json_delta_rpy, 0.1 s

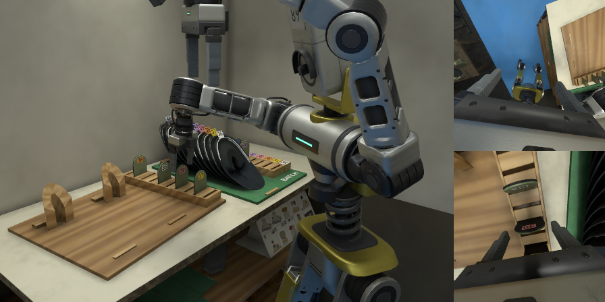R 283 -527 129, 6 -8 -99, -80 -60 0, 86. L 395 85 532, 0 0 -100, 0 -100 0, 110. Base. Camera 618 788 628, -34 -89 -31, -93 36 1

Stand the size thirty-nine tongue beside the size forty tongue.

{"right": {"position": {"x": 0.6, "y": -0.3, "z": -9.2}}}
